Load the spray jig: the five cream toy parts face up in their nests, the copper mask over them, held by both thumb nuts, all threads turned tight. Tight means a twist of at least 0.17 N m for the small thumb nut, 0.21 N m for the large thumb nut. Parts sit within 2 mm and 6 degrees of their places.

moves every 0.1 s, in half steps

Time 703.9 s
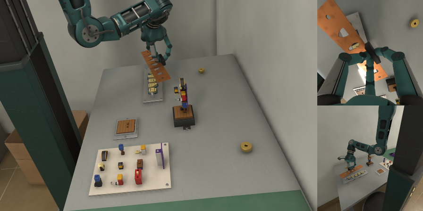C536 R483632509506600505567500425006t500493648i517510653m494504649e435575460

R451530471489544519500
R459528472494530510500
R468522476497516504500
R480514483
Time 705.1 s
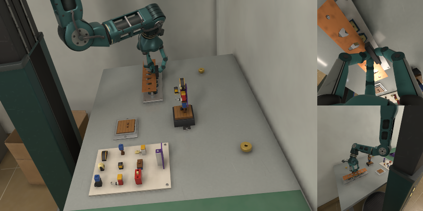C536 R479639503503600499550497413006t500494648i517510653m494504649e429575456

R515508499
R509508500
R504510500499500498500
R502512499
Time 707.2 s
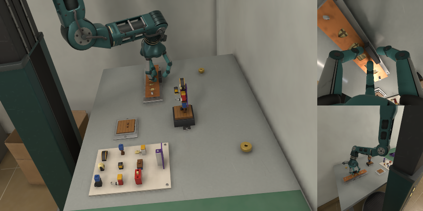C536 R481645503505600498549496413036t500474653i522513652m477513653e431575457

R500498500
R500490500
R504480500500498500500
R513470503504486495500
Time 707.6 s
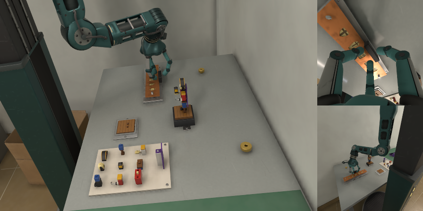C536 R482642503505600498551496414034t500475653i522513652m478513653e431575457

R521466505508470489500
R524472508509448482500
R526480507508432476500
R528484506504424473500
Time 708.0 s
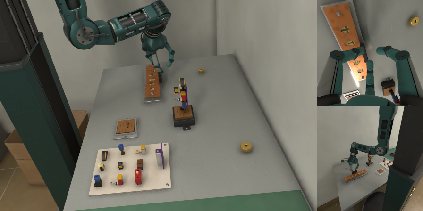C536 R487637505516598508576492435034t500475653i522513652m478513653e432575458

R530486507501420470500
R530490509497420468500
R530494509492422466500
R531496509486422469500
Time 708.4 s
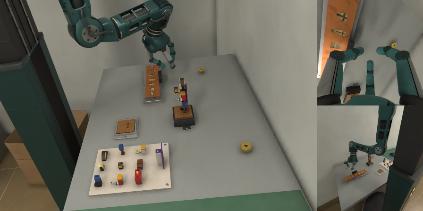C536 R494635507532592521595468494034t500475653i522513652m478513653e435575460

R531496509479422473500
R532498510474422475500
R533498512471422479500
R535498511470424482500
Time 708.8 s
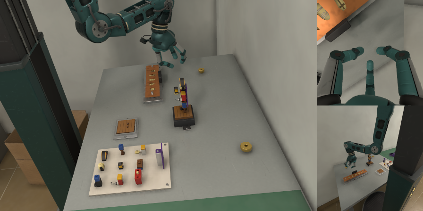C536 R501634509535591523574458552034t500475653i522513652m478513653e441574464

R534500509470424482500
R532500510467422483500
R532500510467422488500
R535500511464424496500
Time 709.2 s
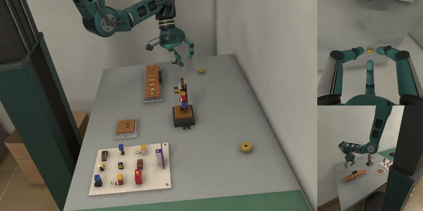C536 R509634511531593521528470591034t500475653i522513652m478513653e446573470

R534502509463424503500
R533502512464422509500
R532506510466422513500
R532506510472422515500
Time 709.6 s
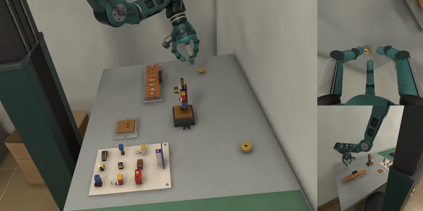C536 R515635513515598510473495596034t500475653i522513652m478513653e454569479

R531508509474420516500
R531510509479420515500
R529514508485422514500
R529518508493430508500
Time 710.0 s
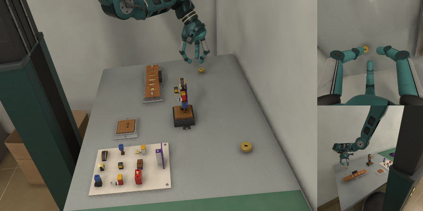C536 R522638515501600500425500566034t500475653i522513652m478513653e460565484

R526522507497444504500
R518526504500466500500
R513526503502484499500
R505518502
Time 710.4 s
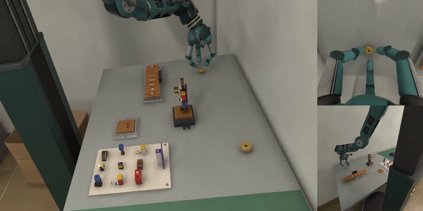C536 R525643516500600500412500548034t500475653i522513652m478513653e462564484

hold
hold
hold
R502516504
R506530508
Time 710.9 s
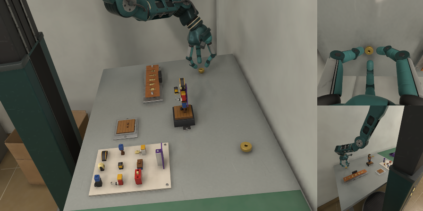C536 R526644516500600500412500548034t500475653i522513652m478513653e463564485

R506532508
R502526504
R500520500
R499512498
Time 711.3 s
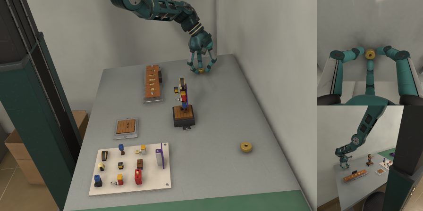C536 R526650517500600500412500548034t500475653i522513652m478513653e467560488

R499506498
hold
hold
hold
R500500500t500506500i497498501m505497500
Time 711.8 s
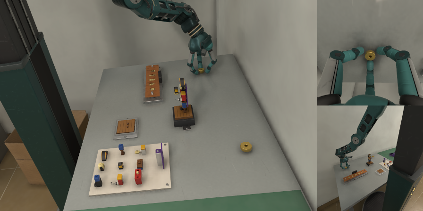C536 R526652517500600500412500548034t500475653i522513652m478513653e468560489

hold
Rt500506500i496498500m505497500
Rt500506500i495497500m505497500
Rt500506500i495497500m505497500
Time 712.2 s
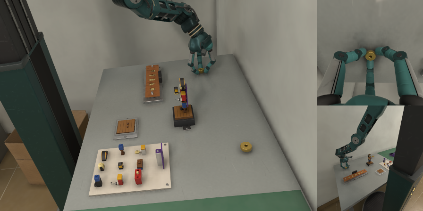C536 R526652517500600500412500548023t500481653i518511653m483510653e468560489

Rt500501500i495497500m501499500
Rt500505497i494497497m506496497
Rt500514493i484491491m517490490
Rt500518491i481489488m521488487
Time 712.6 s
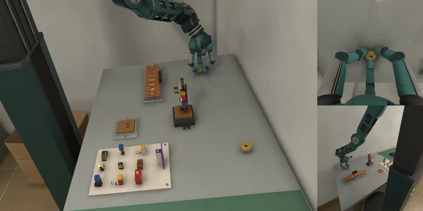C536 R526652517500600500412500548020t500483653i516510653m484509653e468560489

Rt500516492
hold
hold
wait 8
R500494500e501492502
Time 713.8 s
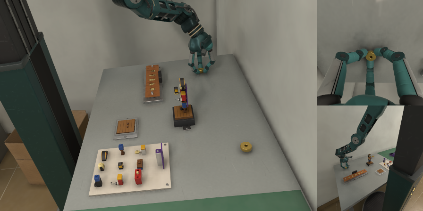C536 R526652517500600500412500548018t500484652i516509652m485509653e468560489

R500482500e501480502
R500468500e501466502
R500464500e501462502
R499470498e501468502
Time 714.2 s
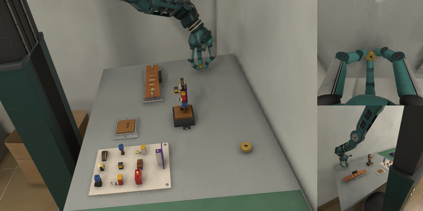C536 R526646517500600500412500548018t500484652i516509652m485509653e468554489

Re501484502
R500496500
hold
hold
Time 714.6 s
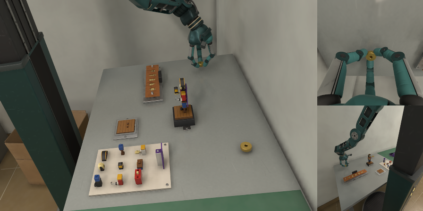C536 R526644517500600500412500548018t500484652i516509652m485509653e468552489

hold
R488492504500498500500
R476484506500490500500
R458476510500472500500
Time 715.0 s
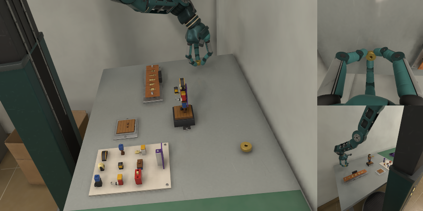C536 R524643518500600500411500545018t500484652i516509652m485509653e464555487

R444470513500454500500
R431470515500440500500t500516492i480489488m521487487
R428476517500434500500t500518491i477488486m524486485
R425484521500432500500t500520489i475487483m526485482
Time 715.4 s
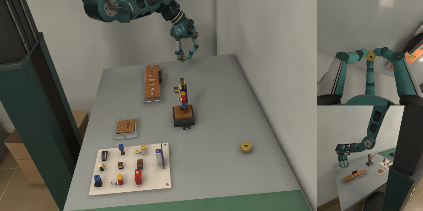C536 R508636521500600500400500500018t500484652i516509652m485509653e448563476

R425492521500432500500t500521488i474486482m527484481
R424496519500432500500i474486482
R424496519501432502500i474486483m527484481
R422498520501432502500
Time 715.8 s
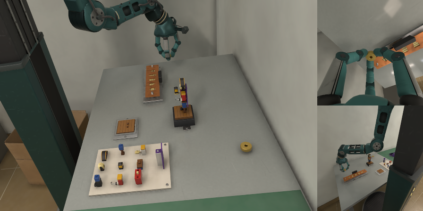C536 R494635525500600499410500457017t500485652i515509652m485509652e438566466

R426500518500434500500t500520489i474487483m527484481
R434502516500444500500
R442504514501456502500
R455508512501472502500i474487483m527484481
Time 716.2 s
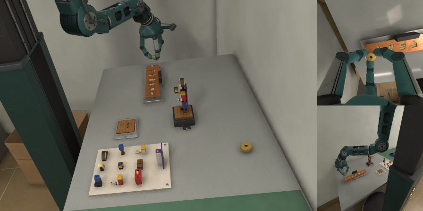C536 R478636529501600500437500422017t500485652i515509652m485509652e433567460

R469510509501486502500t500515493i481491489m521487487
R481508503t500514493i481491489m520488487
Ri481491489
Ri481491489m520488488
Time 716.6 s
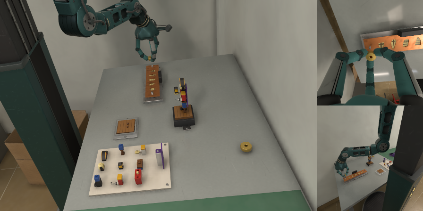C536 R475637530500600500440500420018t500484652i516509652m485509652e432567459

Ri481491489
R503502501i481491489
R504516503i481491489
R505530504i481491489
R504530503i481491489
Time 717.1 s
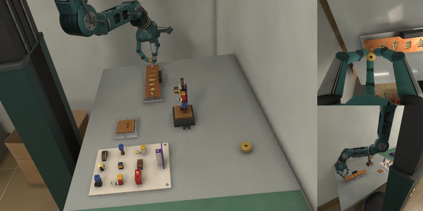C536 R475640530500600500440500420018t500484652i516509652m485509652e433567461

R503520501i481491489
R500514500i481491489
R499512498500502500500i481491489
R499510498500510500500t499515492i479490488m521487487
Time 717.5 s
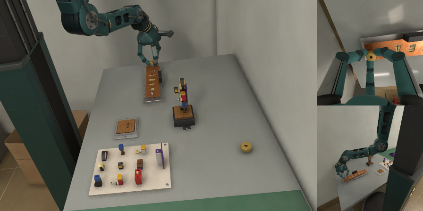C536 R476644531500600500439500421018t500484652i516509652m485509652e433567462

R499508498500522500500t499517491i477489486m523486485
R499510498498542501500t499519489i475487484m525485482
R499510498498562501500t499520489i474487483m526484481
R498508496498582501500i474487483m526484482
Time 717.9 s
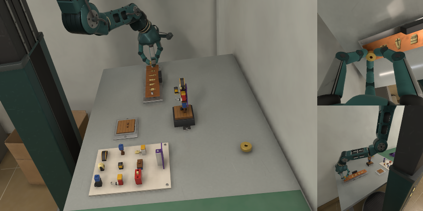C536 R476644531500600500419500441017t500485652i516509652m486508651e434567464

R498508496498594501500i474487483
R498508496498604501500i474487483
R502506499499612498500i474487483
R501500497499614498500i474487483m526484482
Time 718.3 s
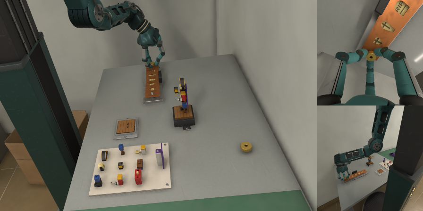C536 R476645530499600500401499511017t500485652i516509652m485509652e437565473

R501498497500614500500i474487483m526484482
R500500500498614501500i474487483m526484482
R500500500498616501500i474487483m526484482
R500498500498614501500i474487483m526484482
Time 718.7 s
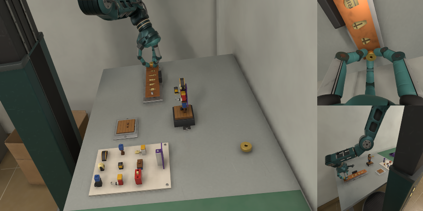C536 R475645530500600500434500575017t500485652i516509652m485509652e443561488

R500498500499614503500i474487483m526484482
R500500500501614502500i473487483m526484482
R501500502500614500500i473487483m526484482
R501498502500616500500i473487483m526484482
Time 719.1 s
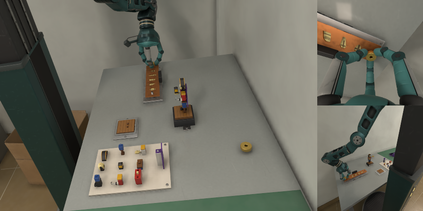C536 R475645529500600500511500599017t500485652i516509652m485509652e452555496

R501498502501616502500i473487483m526484482
R502500504503616501500i473487483
R502500504503614501500i473487483m526484482
R502498504502616499500i473487483
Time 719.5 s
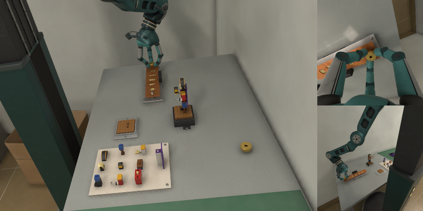C536 R475645530500600499582500558017t500484652i516509652m485508652e456556492

R502500504502616499500i473487483
R505500504502616499500t499520489i473487483
R505498504504616498500t499520489i473487483
R505500502504616498500t499520489i473487483
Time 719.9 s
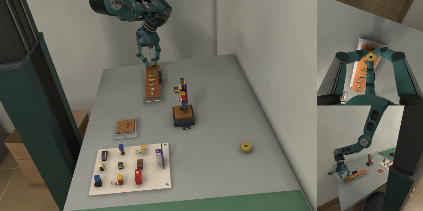C536 R474645530500600498595500468017t500484652i516509652m485509652e451562480

R505500502504616498500t499520489i473487483
R505500502504616498500t499520489i473487483
R507500501503616496500t499520489i473487483
R506498499501608497500t499520489i474488483
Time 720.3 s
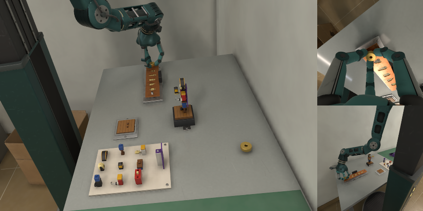C536 R475645530499600499539499408017t500484652i515509652m485509652e441566468

R506498499501600497500t499520489i474488483
R506500499501592497500t499520489i474488483
R504500498503580496500t499520489i474488484
R504498498503562496500t499520489i474488484
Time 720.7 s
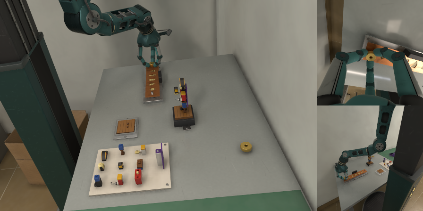C536 R475645530499600499473499404017t500484652i515509651m485509652e435567463

R504498500503536496500t499520489i474488484
Rt499520489i474488483
Rt499520489i474488483
Rt499520489i474488483
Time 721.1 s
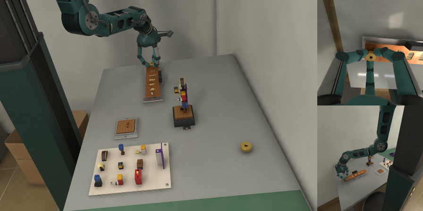C536 R475645530499600500458500409017t500485652i515509651m485509652e434567462

R504498500499496498500t500513493i482492490m518489489
R504498500501486497500t500503499i496498498m505497498
R504498498501468497500t500499500i501500500m499500500
R504498498499444498500t500499500i501501500
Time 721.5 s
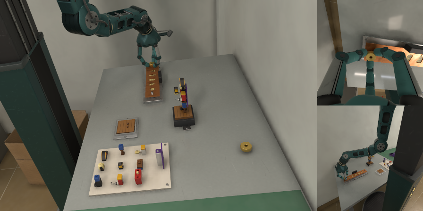C536 R475645530500600500468500405020t500483653i517510652m484509653e434567462

R504500498500426500500t500499500i501501500m499501500
R502498499502412499500t500499500i502501500m499501500
R501498497504396498500t500497499i503502500m498501499
R500498500502386499500i501501500m498501499
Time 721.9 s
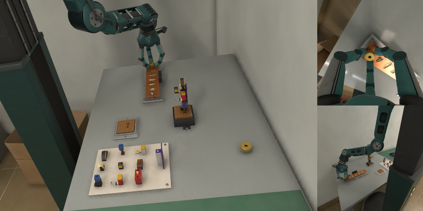C536 R475645530500600499530499405025t500480653i518511652m482511653e439566466

R500498500500384500500t500498499
R501498502500384500500
R501498502501384502500t500499500
R501500502499384503500i501500500
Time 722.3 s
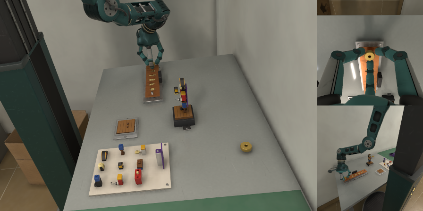C536 R475645530501600501587499451028t500478652i519511652m480511652e449563477

R500500500498384501500
R498498501500386500500
R498498501500386500500
R498500501500384500500i501500501
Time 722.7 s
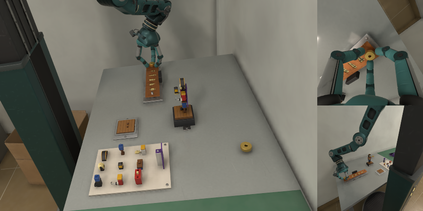C536 R475645530500600501594500533029t500477652i519511652m480511652e456556490

R498500501500384500500
R501500502499386498500
R501498502499386498500t500499501
R498498501500384500500
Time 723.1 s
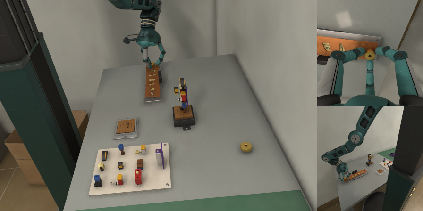C536 R475645530500600500527500596029t500477652i520512653m480511652e452554497

R497500499500384500500
R499502498499384498500
R499500498499386498500
R499500498500386500500
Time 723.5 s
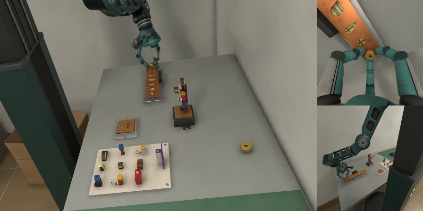C536 R475645530500600500446500584030t500476653i520512653m480511652e443560489

R499500498500384500500
R499500498502384499500
R499500498502386499500
R499500498502386499500
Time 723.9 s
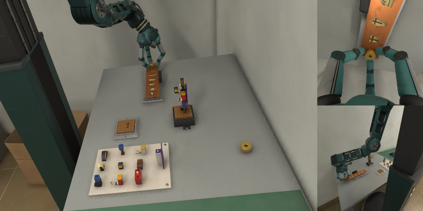C536 R475645530499600499401500514030t500476653i520512653m480511652e437565474

R501500497502388499500
R501500497502396499500
R500500500502412499500
R501500502502436499500
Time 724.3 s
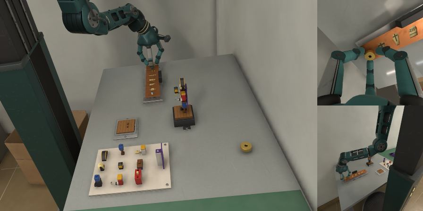C536 R475645530500600500414500448030t500476653i520512653m480511652e433567463

R503500501500466500500
hold
hold
hold
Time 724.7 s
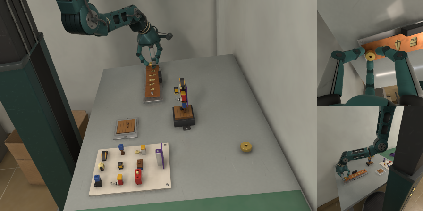C536 R475645530500600500428500431030t500476653i520512653m480511652e433567462

Rt500505500i495497500m503498501
R499502498500502500500t500506500
R499502498500504500500t500506499i495497499m504498500
R500500500500504500500t500506500i495497500m505497500
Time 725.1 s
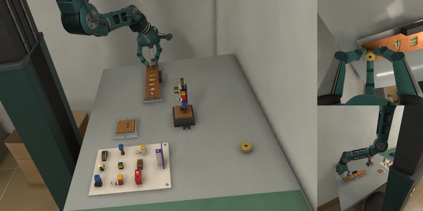C536 R475645530500600500426500432022t500481653i516509653m482510653e433567462

R500500500500508500500t500504498i496497498m505497498
R500500500500514500500t500510495i488493493m513493493
R500500500500528500500t500516491i480488487m520488487
R500500500500544500500t500518491i478487486m522487486
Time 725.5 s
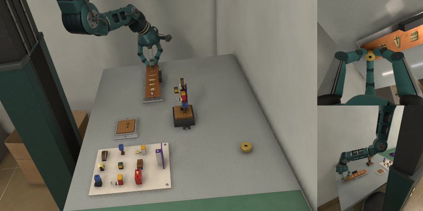C536 R475645530500600500417500444018t500483652i515509652m484509652e433567463

R499500498500572500500m521488487
R499500498500598500500
R500500500500612500500
R500498500498614501500
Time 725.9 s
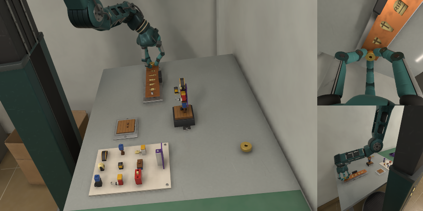C536 R475645530500600500401500512018t500483652i515509652m484509652e436566471

R498498501498612501500
R498500501500612500500
R500500500500614500500
R500498500498614501500
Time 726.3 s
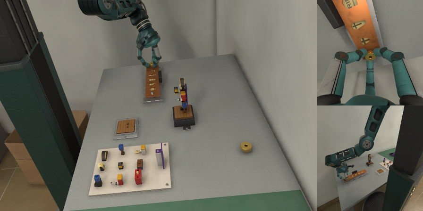C536 R475645530500600500442500582018t500484652i515509652m484509652e442561486

R501498502499614503500
R501500502501612502500
R501498502500612500500
R501498502500612500500
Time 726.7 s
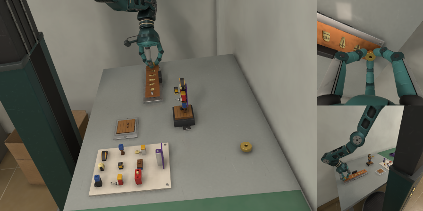C536 R475645530500600500521500598018t500484652i515509652m484509652e450555496

R501498502500612500500
R503498501500612500500
R503500501501612502500
R503500501502614499500
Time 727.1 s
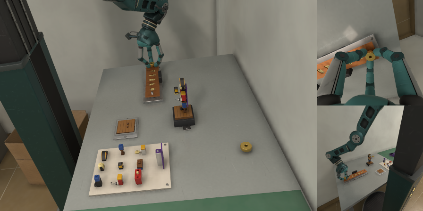C536 R475645530500600500586501551018t500483652i515509652m484509652e456555494

R503498501502614499500
R503498501502612499500
R503500501502612499500
R503500501502612499500
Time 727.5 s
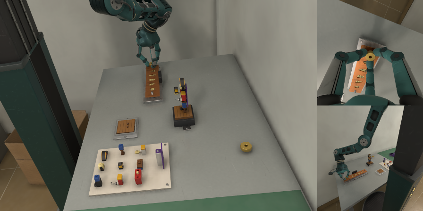C536 R475645530500600500596500471018t500483652i515509652m484509652e452561482

R502498499502614499500
R504500498502614499500
R502500499500612500500
R502500499499610498500
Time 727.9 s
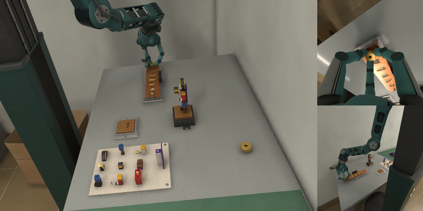C536 R475645530499600500552500415018t500483652i515509652m484509652e442566469

R501500497499604498500
R501500497501598497500
R501500497501588497500
R501500497499578498500
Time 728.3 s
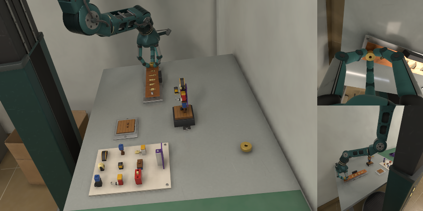C536 R475645530500600500475500403018t500483652i515509652m484509652e435567462

R501500497500554500500
R501498497502524499500
hold
hold
